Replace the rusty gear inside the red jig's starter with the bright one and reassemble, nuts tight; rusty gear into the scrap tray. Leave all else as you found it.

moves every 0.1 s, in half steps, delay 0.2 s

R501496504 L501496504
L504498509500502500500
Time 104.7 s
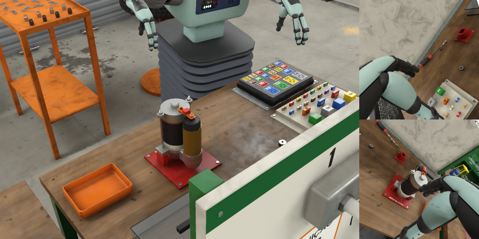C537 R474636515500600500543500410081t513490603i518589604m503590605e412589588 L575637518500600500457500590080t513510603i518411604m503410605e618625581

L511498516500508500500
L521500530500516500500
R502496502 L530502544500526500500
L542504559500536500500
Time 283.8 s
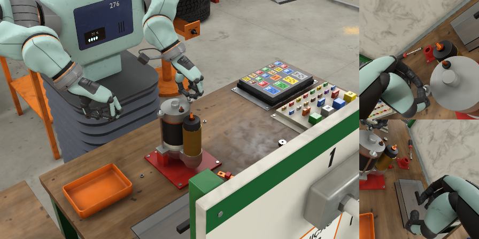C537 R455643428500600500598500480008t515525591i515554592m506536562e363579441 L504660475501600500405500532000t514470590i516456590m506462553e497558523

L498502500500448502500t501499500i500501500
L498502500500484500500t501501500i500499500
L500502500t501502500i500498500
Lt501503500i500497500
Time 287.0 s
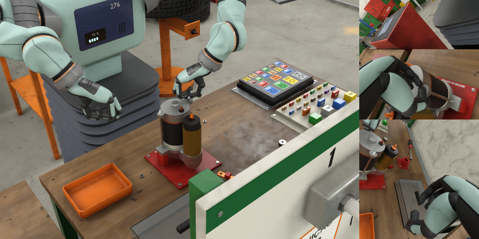C537 R455643428500600500598500480008t515525591i515554592m506536562e362579442 L502660474500600500599500515000t515470591i515451592m506464562e533573533

L500498502500488500500t500497497i501506497m500500498
L500498502500448500500t501494497i502509496m500500497
L500498502500410500500
L501496504498396500500i501505498m500500497
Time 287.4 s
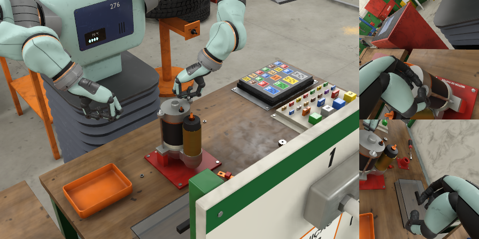C537 R456643428500600500598500480008t515525591i515554592m506536562e362579442 L503660474500600500597500524000t515469590i516454590m506464561e533571535

L501496504498394500500t501494497m500500497
L502498502500394500500i500505497
L502498502500394500500t501493497i501507496m500500497
L502498502500394500500
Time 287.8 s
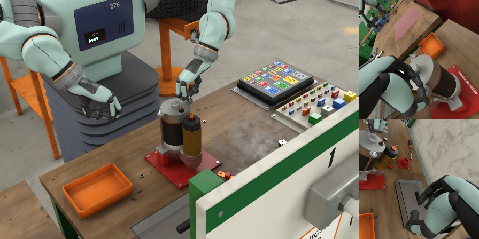C537 R456643428500600500598500480008t515525591i515554592m506536562e362579442 L503660474500600500553500585000t515468590i516454591m506464557e528562541

L502498502500394500500m500500497
L502498502500394500500e440486460
L502498502500394498500e461506458
L501500504500394498500e470518454
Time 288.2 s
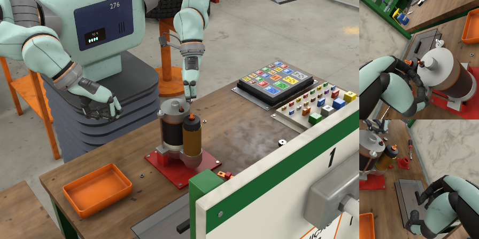C537 R456643428500600500598500480008t515525591i515554592m506536562e363579442 L503660474499600500476500597000t514469590i517455591m506464554e516557535

L501500504500396500500m500499499e446512451
L499500504502394500500
L499500504500394500500
L499502504500394500500
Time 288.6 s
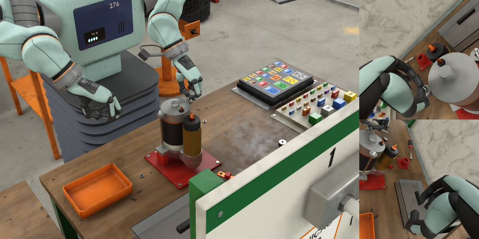C537 R456643428500600500598500480008t515525591i515554592m506536562e363579441 L504660474500600500414500551000t514469590i517456591m506463553e504558526

L498502502500408500500t502495497i500504498
L498502500500448500500t501499500i500501500
Lt501501500i500499500
L500500500500498500500t501502500i500498500
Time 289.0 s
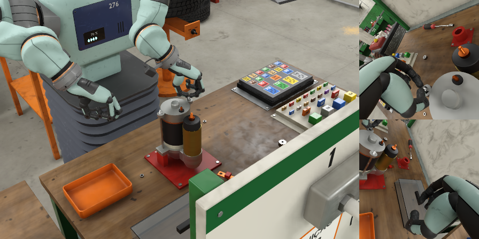C537 R455643428500600500598500480008t515525591i515554592m506536562e363579441 L503660475500600500402500483000t513469590i517456590m506463553e492561519

Lt501503500i500497500
Lt500503500i500497500
Lt500504500i500496500
L499498504t500502500i499495500m500501503
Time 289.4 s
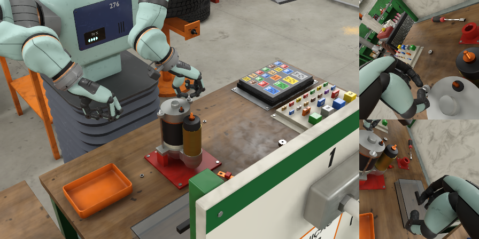C537 R456643428500600500598500480008t515525591i515554592m506536562e363579442 L503660474500600501402501480001t513471590i517454590m506463553e492562519

Lt501501500i499496501m500500505
Lm500500506
L500498502500512500500i499498501m500500505
L500498502500552500500m499500505e530490516
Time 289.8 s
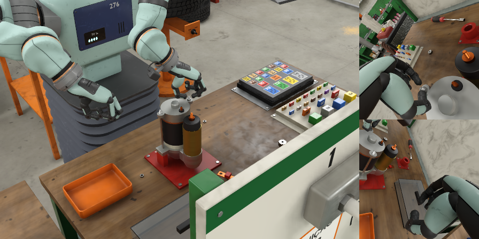C537 R456643428500600500598500480008t515525591i515554592m506536562e363579442 L503660474500600500402500480005t514474590i516449591m506463556e492562519

L502496502500588500500
L501496504500602502500
L499498504500604502500m500500501
L500498502498606502500
